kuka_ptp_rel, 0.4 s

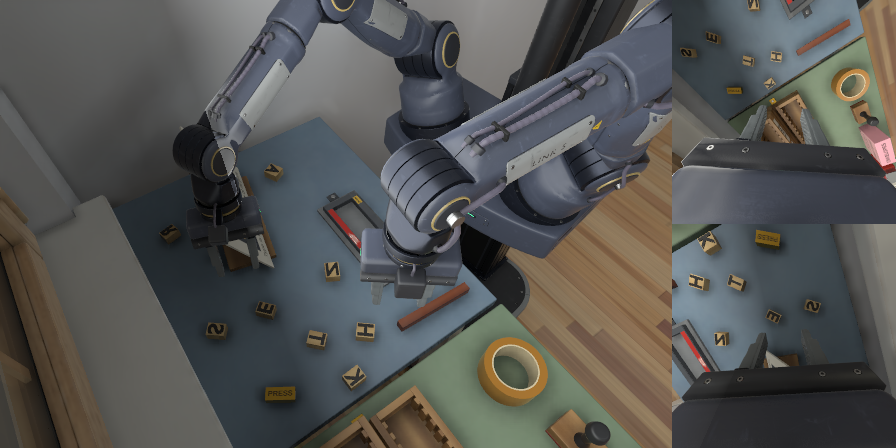R joints -10 53 -3 61 -7 62 127, 634 -102 160, 10 21 -97, 90 -44 0, 48. L joints -23 33 -15 71 -12 81 58, 532 160 290, 0 0 -100, -71 71 0, 48. Torso joints 503. Base. Camera 791 314 849, -40 -43 -81, -74 67 1

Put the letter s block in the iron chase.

R: PTP_REL {A1 1.33, A2 13.93, A3 -3.85, A4 -15.12, A5 3.15, A6 -3.41, A7 12.61}
L: PTP_REL {A1 -0.04, A2 -0.07, A3 0.00, A4 0.08, A5 -0.02, A6 -0.02, A7 0.03}
